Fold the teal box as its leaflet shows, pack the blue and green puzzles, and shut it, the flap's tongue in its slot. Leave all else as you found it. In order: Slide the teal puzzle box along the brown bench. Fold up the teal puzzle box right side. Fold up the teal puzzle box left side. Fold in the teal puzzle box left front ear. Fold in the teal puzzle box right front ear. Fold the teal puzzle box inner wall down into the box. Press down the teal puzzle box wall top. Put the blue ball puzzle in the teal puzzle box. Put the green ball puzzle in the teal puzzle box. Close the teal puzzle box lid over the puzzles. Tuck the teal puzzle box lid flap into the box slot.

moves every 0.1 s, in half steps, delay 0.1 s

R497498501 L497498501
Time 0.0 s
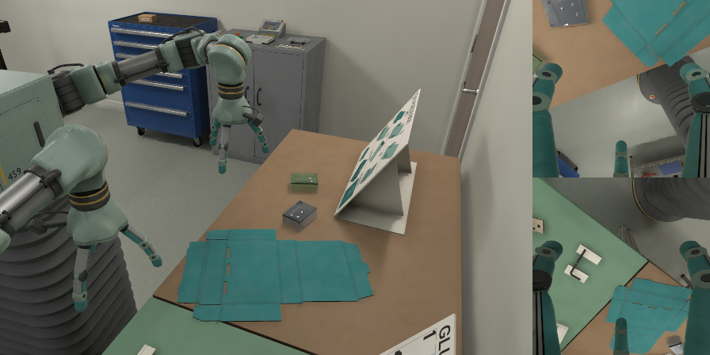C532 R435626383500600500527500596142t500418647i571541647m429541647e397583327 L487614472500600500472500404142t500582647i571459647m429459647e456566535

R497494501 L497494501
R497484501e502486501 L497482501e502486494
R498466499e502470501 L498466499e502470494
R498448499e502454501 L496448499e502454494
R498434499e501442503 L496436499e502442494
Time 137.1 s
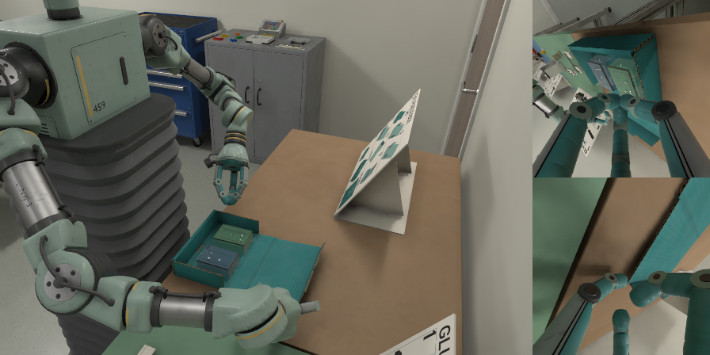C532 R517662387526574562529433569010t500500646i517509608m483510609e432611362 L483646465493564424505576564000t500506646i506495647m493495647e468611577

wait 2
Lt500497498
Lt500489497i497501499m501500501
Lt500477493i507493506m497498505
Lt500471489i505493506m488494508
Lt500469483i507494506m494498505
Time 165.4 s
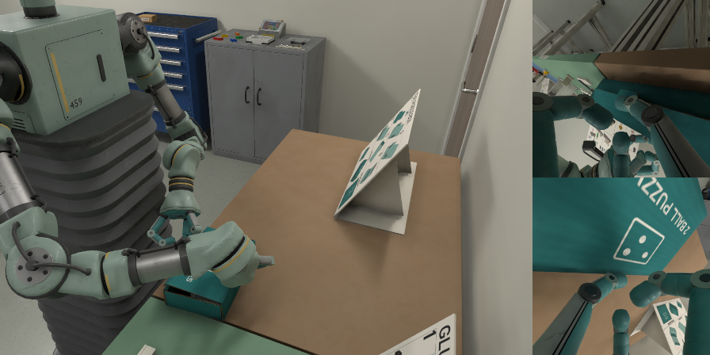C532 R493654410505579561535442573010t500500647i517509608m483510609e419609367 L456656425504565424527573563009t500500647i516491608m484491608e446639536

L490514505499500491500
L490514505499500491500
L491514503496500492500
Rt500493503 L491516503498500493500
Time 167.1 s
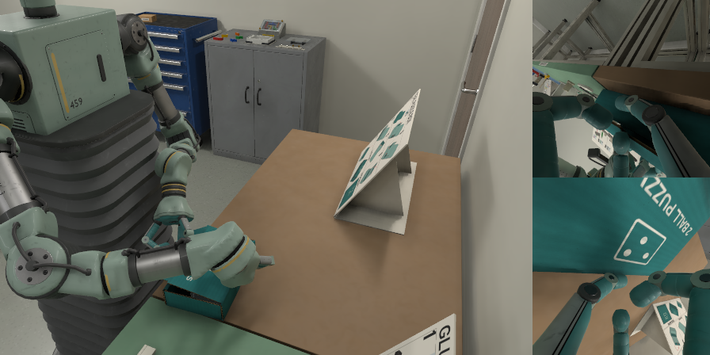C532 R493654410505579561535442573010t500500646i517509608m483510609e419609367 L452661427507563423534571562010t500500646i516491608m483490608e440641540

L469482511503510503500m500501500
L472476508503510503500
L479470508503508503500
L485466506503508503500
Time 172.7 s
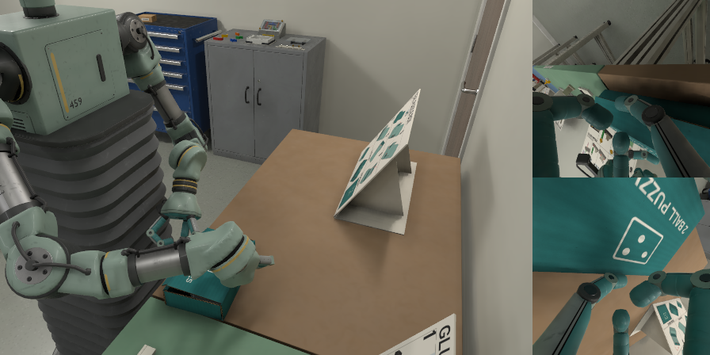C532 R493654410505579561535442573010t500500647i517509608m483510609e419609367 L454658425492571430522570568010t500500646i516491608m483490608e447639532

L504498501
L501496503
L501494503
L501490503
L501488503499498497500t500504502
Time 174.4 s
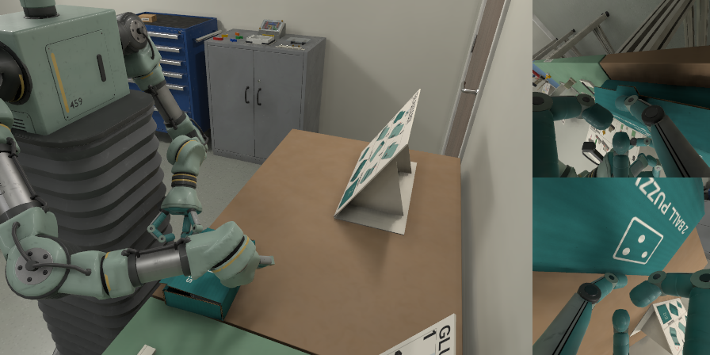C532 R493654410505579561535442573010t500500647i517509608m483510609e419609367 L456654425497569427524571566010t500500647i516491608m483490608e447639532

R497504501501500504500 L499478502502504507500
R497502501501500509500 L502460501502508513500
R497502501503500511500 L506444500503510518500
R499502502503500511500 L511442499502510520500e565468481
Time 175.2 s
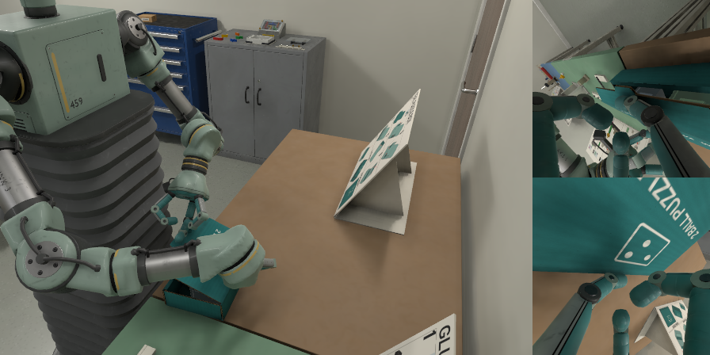C532 R493654410498578563540443572010t500500647i517509608m483510609e423607368 L458641424481568429518573565010t500499647i516491608m483490608e460633529

R499502502503498511500 L527444494497508516500t500501500e551464485
R497502501503500511500 L529448495496506513500
R497502501503500509500 L525450512494504513500
Rt500494503 L522456535489502513500
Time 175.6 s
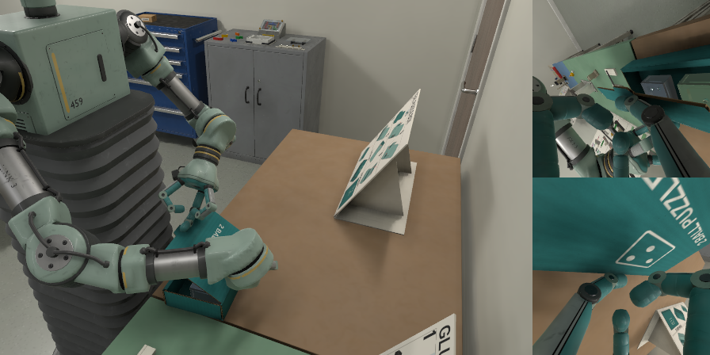C532 R493654410494577564543444571010t500500647i517509608m483510609e426605370 L462634423474565429515576564010t500500647i516491608m483490608e468627527

L521468557485500514500
L521484572480500517500
L523494579477498520500
L524500581475498519500e451514591
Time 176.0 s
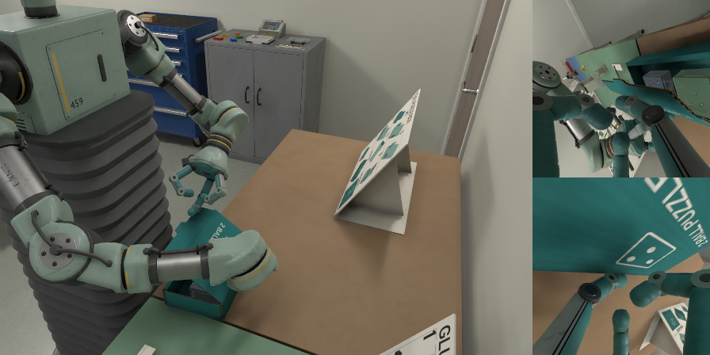C532 R493654410492576565544444570010t500500647i517509608m483510609e427605370 L466628432467556424508582557010t500500647i516491608m483490608e470625536

L526500580474498521500e449512584
L525504580474498521500e448510576
L522514574472498522500e443512565
L520528568469498524500e437518551
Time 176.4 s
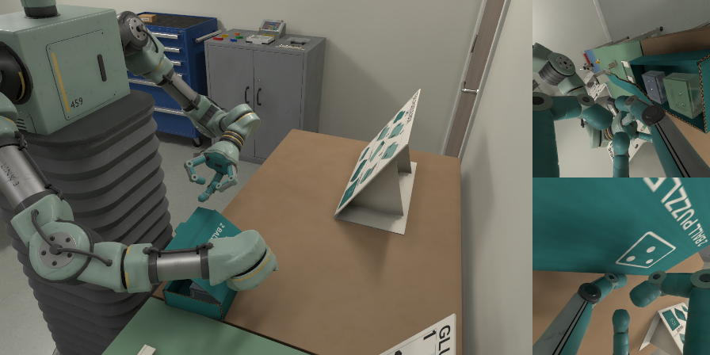C532 R493654410492576565544444570010t500500647i517509608m483510609e427604370 L470628445463541417497589545010t500500647i516491608m483490608e462627551

L516540560467498525500
L515544551467498525500
L510534535475498519500
L505518518
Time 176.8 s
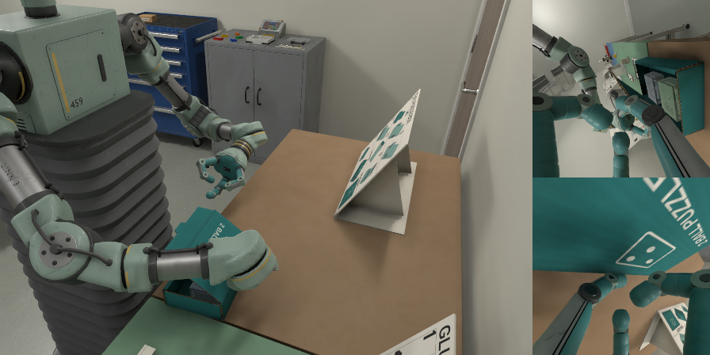C532 R493654410492576565544444571010t500500647i517509608m483510609e427604370 L473634455459519411484595528010t500500647i516491608m483490608e451630559

hold
hold
Rt500495502
hold
Lt500504502i501499504m500500504
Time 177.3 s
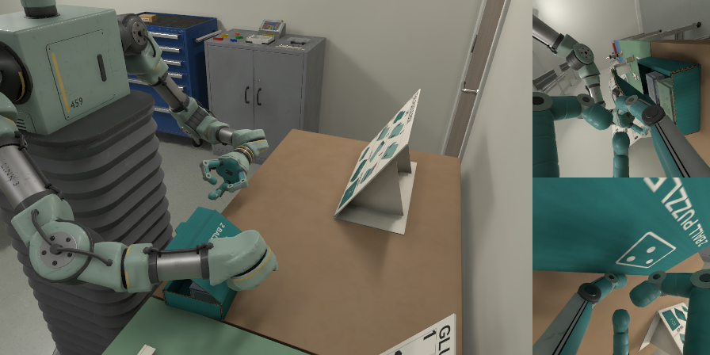C532 R493654410492576565544444570010t500500647i517509608m483510609e427604370 L474635456459514410480595524010t500500647i516491608m483490608e448632559

Lt500521507i509495521m492496521
Lt500552507i529483536m471484536
Lt500569499i543475532m457475532
Li544475515m456474515
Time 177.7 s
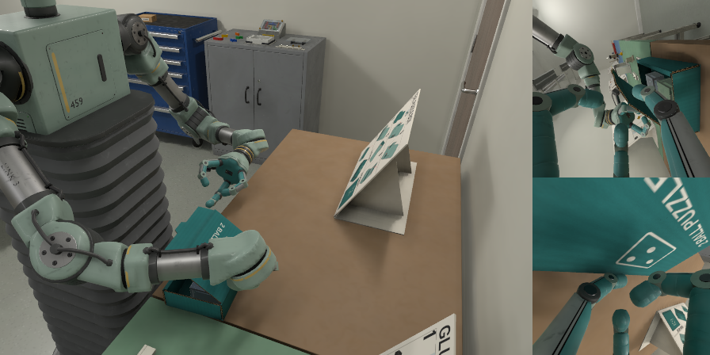C532 R493654410492576565544444571010t500500647i517509608m483510609e427604370 L474635456459514410480595524041t500525654i526485631m474485632e448632559

Lm473484502
Lt500513495m487493498
Li504498499m496498499
Rt500495503 Lt500505498i502499500
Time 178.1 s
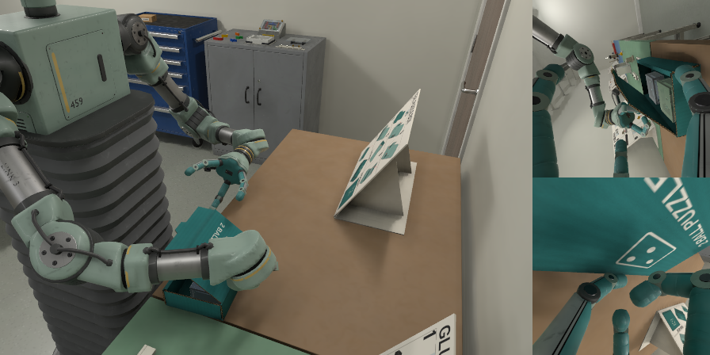C532 R493654410492576565544444571010t500500647i517509608m483510609e427604370 L474635456459514410481595524142t500579648i570460647m430460647e448632559

Lt500493500i496502500m504502500
L496498499t500493500
L497498497m504502500
Lt500498500i497502500m504502500
L497496497502500501500t500498500i496502500m504502500
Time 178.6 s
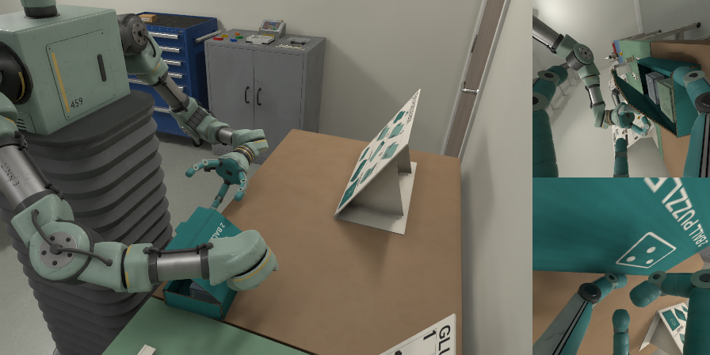C532 R493654410492576565544444571010t500500647i517509608m483510609e427604370 L474635456459515410481595524136t500575647i566462647m434462647e448632559

L497496497t500498500i496502500m503502500
L497496497t500498500i497502500m503502500
L497496497499500502500t500497500i497502500m503502500
L497496497t500497500i497502500m503502500
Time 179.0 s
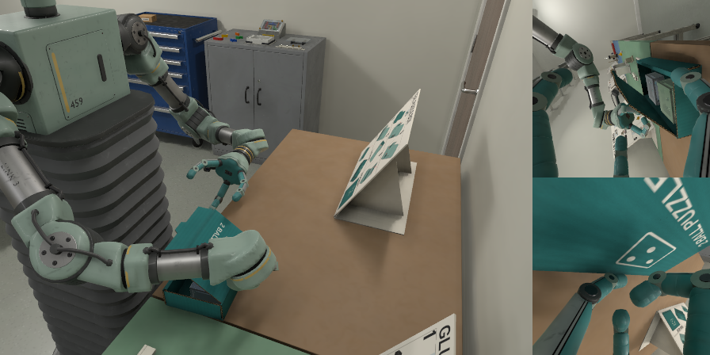C532 R493654410492576565544444571010t500500647i517509608m483510609e427604370 L474635455459515410480595525126t500571647i561465647m439465647e448632559

L497496497t500497500i497502500m503502500
L497498497t500497500i497502500m503502500
Rt500496502 L497498497502500501500t500497500i497502500m503502500
L494498492t500497500i497502500m503502500
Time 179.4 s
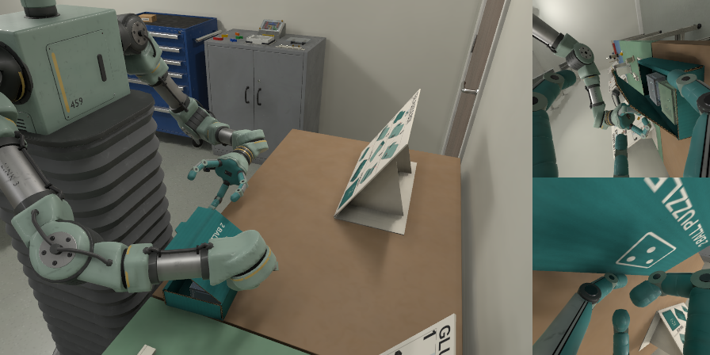C532 R493654410492576565544444571010t500500647i517509608m483510609e427604370 L473635455459514410479595524117t500567647i557467647m443467647e448632558

L492496487t500497500i496502500m504502500
L492496480t500497500
L490496478t500497500i496502500m504502500
L491498476t500497500i496502500m504502500
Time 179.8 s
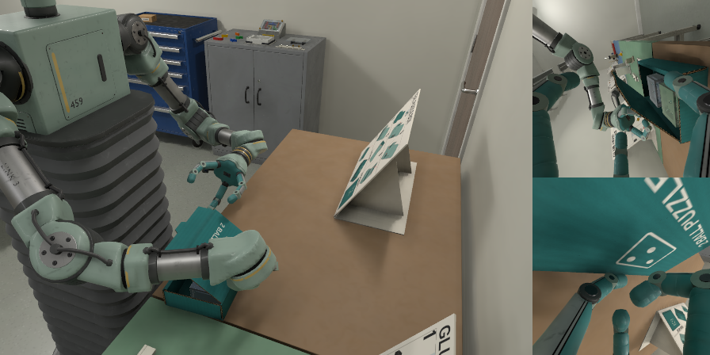C532 R493654410492576565544444571010t500500647i517509608m483510609e427604370 L473635452459515410479594525109t500563647i553469647m446469647e449632557

L489498475t500497500i496502500m504502500
L489498475t500497500i496502500m504502500
L489498475t500497500i496502500m504502500
L489498475t500496500i496502500m504502500
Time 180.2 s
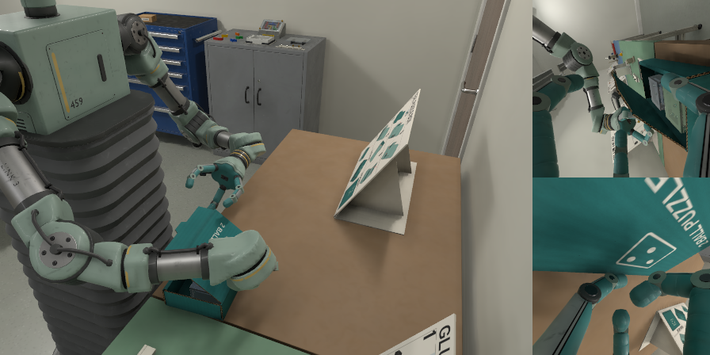C532 R493654410492576565544444571010t500500647i517509608m483510609e427604370 L471635448459515410479594525099t500560647i549472647m451472647e449633554

L491498476t500496500i496502500m504502500
L491498476t500496500i496503500m504503500
L491498476t500497500i496503500m504503500
L489498475t500497500i496503500m504503500
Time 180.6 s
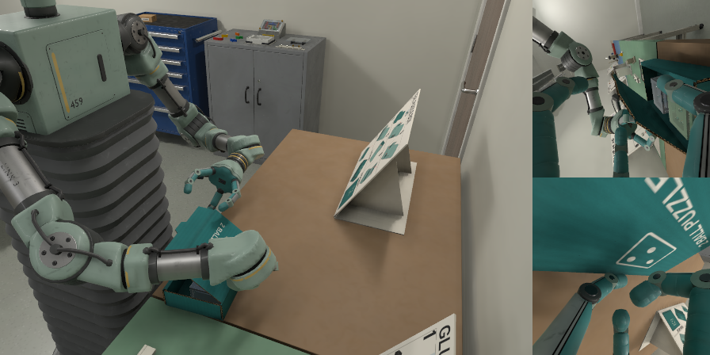C532 R493654410492576565544444571010t500500647i517509608m483510609e427605370 L470635445459515410479594525090t500555647i545474647m455474647e449634551

L488498477t500497500i496502500m504502500
L492496480t500496500i496502500m504502500
Lt500495500i496502500m504502500
Lt500495500i496503500m504503500
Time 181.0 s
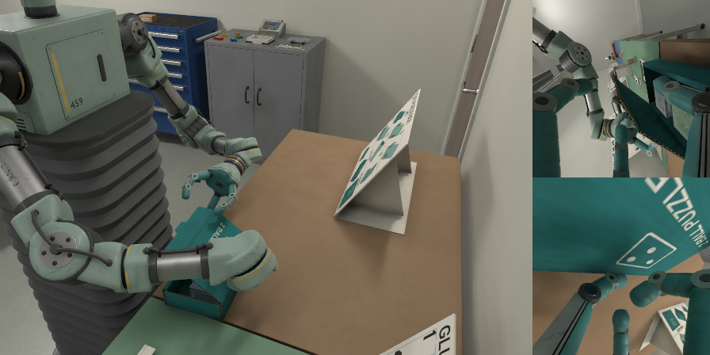C532 R493654410492576565544444571010t500500647i517509608m483510609e427605370 L469635441459515410479594525079t500551647i540477647m460477647e449635548

Lt500495500i496503500m504503500
Rt500495502 L497498501t500495500i495503500m505503500
Lt500495500i495502500m505502500
Lt500495500i495502500m505502500
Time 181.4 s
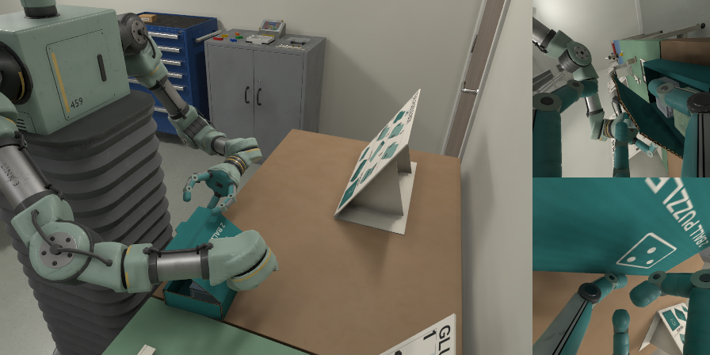C532 R493654410492576565544444571010t500500647i517509608m483510609e427605370 L469635440459515410479594525069t500545647i535480647m464480647e449636547

Lt500495500i495503500m505503500
Lt500495500i495503500m505503500
Lt500494500i495503500m505503500
Lt500494500i495503500m505503500
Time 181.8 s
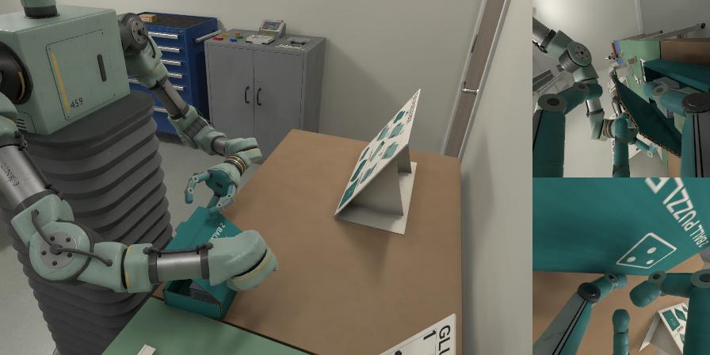C532 R493654410492576565544444571010t500500646i517509608m483510609e427605370 L469635440459515410479594525054t500538647i529483647m471483647e449636547

Lt500494500i495503500m505503500
Lt500494500i495503500m505503500
Lt500494500i495503500m505503500
Rt500496503 Lt500494500i495503500m505503500
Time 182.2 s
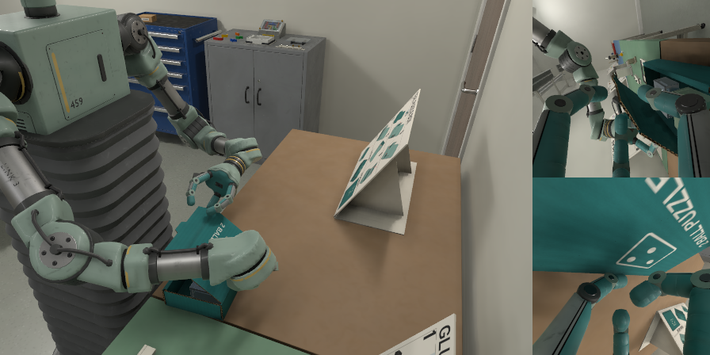C532 R493654410492576565544444571010t500500646i517509608m483510609e427605370 L469635440459515410479594525040t500530647i523487647m477487647e449636548

Lt500494500i495503500m505503500
Lt500494500i495503500m505503500
Lt500494500i495503500m505503500
Rt500495502 Lt500494500i495503500m505503500
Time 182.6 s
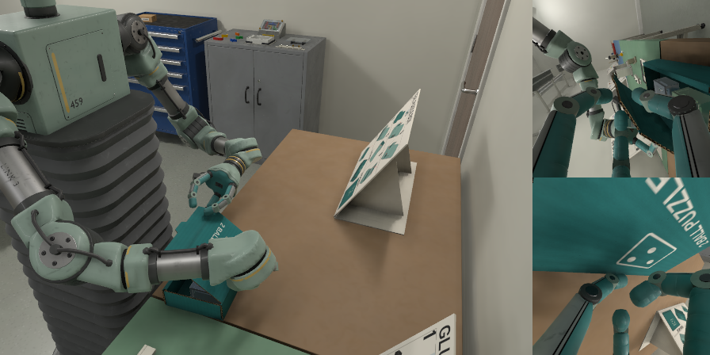C532 R493654410492576565544444571010t500500647i517509608m483510609e427605370 L469635440459515410479594525027t500523647i518490647m482490647e449636548

Lt500494500i495503500m505503500
Lt500494500i495503500m505503500
Lt500494500i495503500m505503500
Lt500494499i494503499m506503499
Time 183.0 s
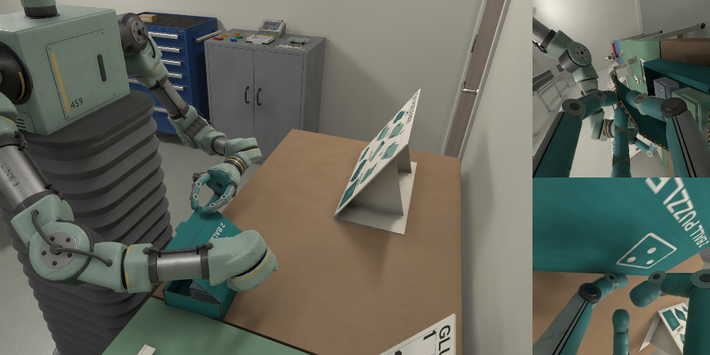C532 R493654410492576565544444571010t500500647i517509608m483510609e427605370 L469635440459515410479594525012t500515647i511493647m489493647e449636548

Lt500494499i494504499m506503499
Lt500499499i499501499m505503499
Lt500494497i492505495m507505495
Lt500483490i480513484m519512485
Lt500474483i470518474m528517474
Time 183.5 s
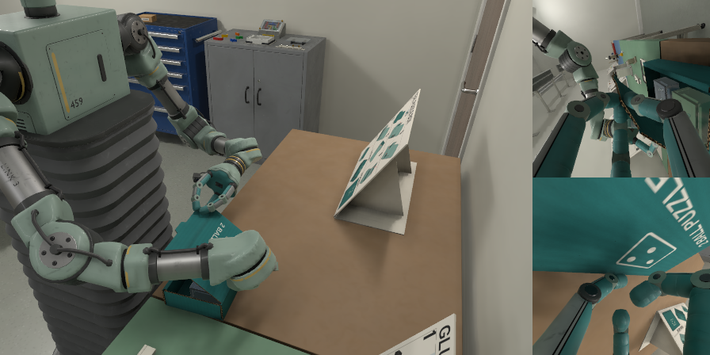C532 R493654410492576565544444571010t500500647i517509608m483510609e427605370 L469635440459515410479594525003t500512647i508495647m494496647e449636548

Lt500473482i469519471m530518471
hold
L497498501500500500500
Rt500495502
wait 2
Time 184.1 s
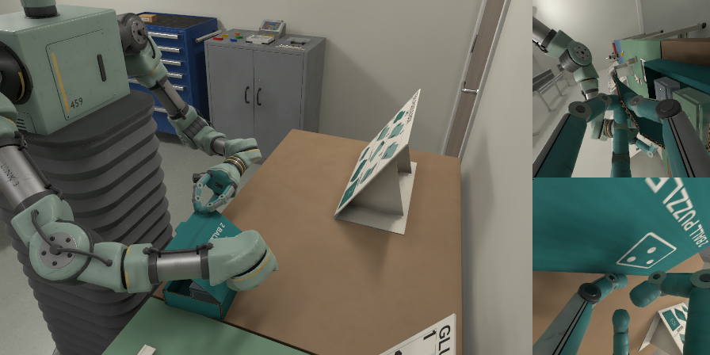C532 R493654410492576565544444570010t500500647i517509608m483510609e427605370 L469635440459514410479595525000t500510646i505496645m495496645e449636547

L499498502496500486500
Rt500495503 L499500502492500474500
L499502502489500463500
L499502502490500461500e481510487
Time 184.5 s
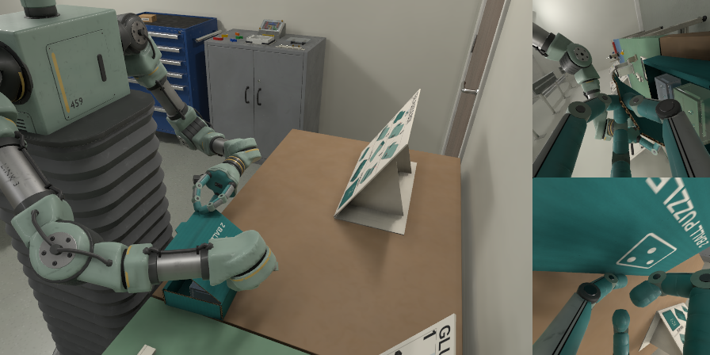C532 R493654410492576565544444570010t500500646i517509608m483510609e427605370 L469635440460515409486597522000t500510646i505496645m495496645e448636547

L500502500488500458500
L500502500488500458500
L501502498488500458500
L503504499488500458500
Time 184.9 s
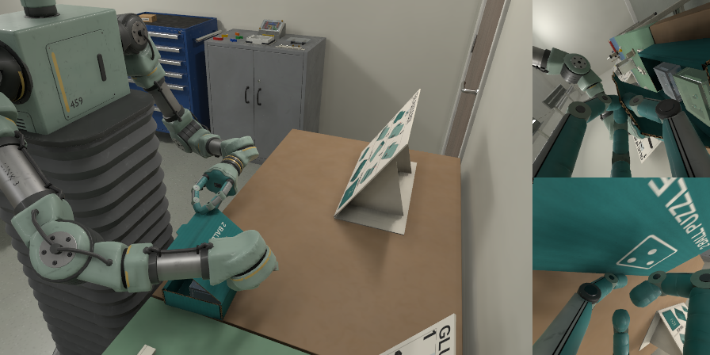C532 R493654410492576565544444571010t500500647i517509608m483510609e427604370 L469636440464517408509599515000t500510646i505496645m495496645e444638546

L503504499488500460500
L503504499488500458500
L503504499488500458500
L505502497488498458500
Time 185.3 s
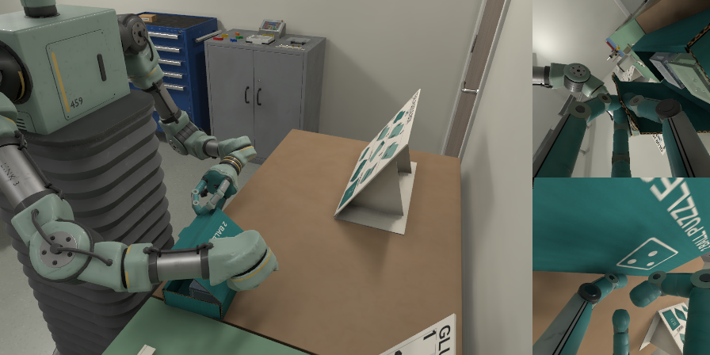C532 R493654410492576565544444570010t500500647i517509608m483510609e427604370 L470637440468518407531595507000t500510646i505496645m495496645e441639544

L505502497488498458500
L507502498488498460500
L507504498488500458500e482512479
L507504498488500460500
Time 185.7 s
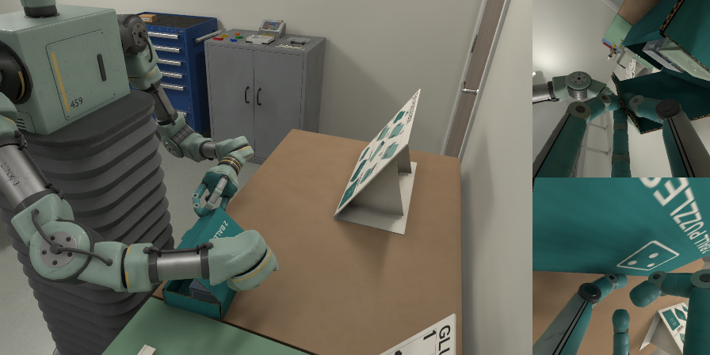C532 R493654410492576565544444570010t500500647i517509608m483510609e427604370 L471637440472518406552585501000t500510646i505495645m495496645e437641543

L508504496488500458500
L508504496488498458500
L508504496488498458500
L508504496488498458500
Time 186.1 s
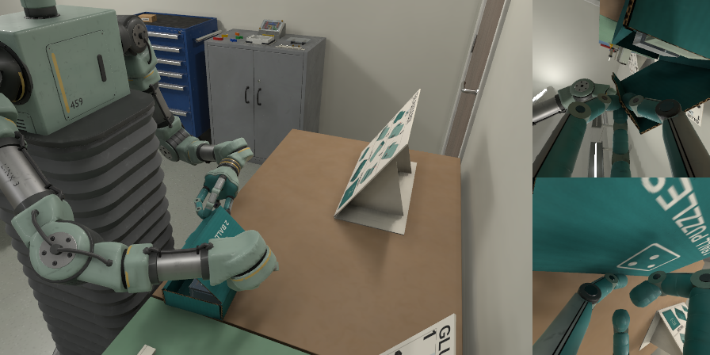C532 R493654410492576565544444570010t500500647i517509608m483510609e427605370 L472638439476517404570571495000t500510646i505495645m495496645e434643540

L509502497488498460500
L509502497488498460500
L509502497488498460500e483506474
L509504497488498458500e481506473
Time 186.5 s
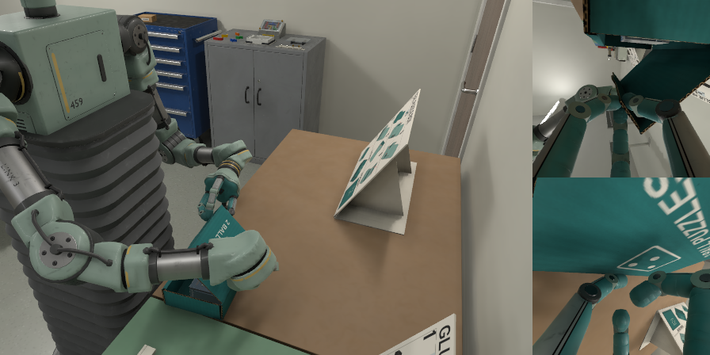C532 R493654410492576565544444570010t500500647i517509608m483510609e427605370 L474639439480515403583555491000t500510646i505495645m495496645e431644537

L509504497488498458500e484506472
L509504497488498458500i471519472e485504474
L509502497488498458500e487504475
L509502497490498461500e489504475
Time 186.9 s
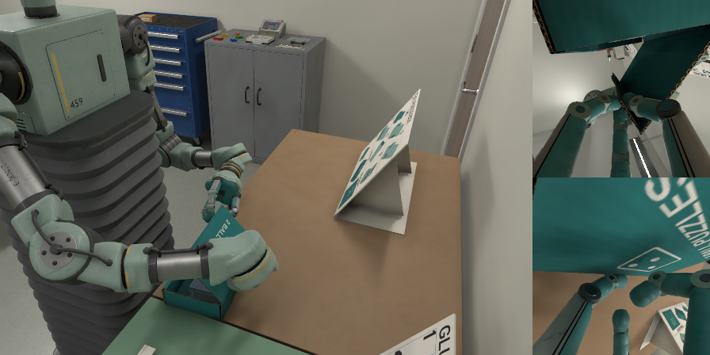C532 R493654410492576565544444570010t500500647i517509608m483510609e427605370 L476639438483512402594531487000t500510646i505495645m495496645e427645534

L507500498492498472500
hold
hold
hold
